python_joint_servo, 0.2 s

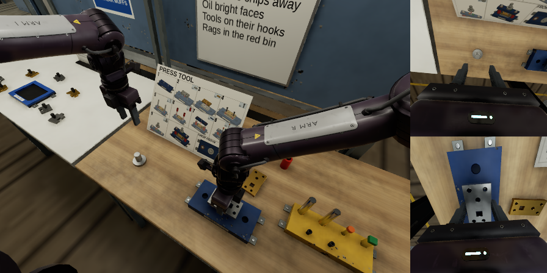R joints 102 6 -124 103 -56 4 -64, 391 0 65, 0 0 -100, 93 -36 0, 56. L joints 123 42 -137 81 -71 27 104, 554 349 222, 0 0 -100, -34 -94 0, 49. Torso joints 799. Base. Camera 135 17 667, 65 12 -75, 18 -98 0
right.servo_j([1.776, 0.108, -2.163, 1.800, -0.972, 0.067, -1.121])
right.gripper.move(0.056)
left.servo_j([2.153, 0.741, -2.386, 1.418, -1.239, 0.469, 1.808])
left.gripper.move(0.049)
torso.move(0.799)
base.move(0.000, 0.000, 0.000)

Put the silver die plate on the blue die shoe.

right.servo_j([1.756, 0.100, -2.176, 1.784, -0.960, 0.055, -1.134])
right.gripper.move(0.046)
left.servo_j([2.153, 0.741, -2.386, 1.419, -1.239, 0.469, 1.809])
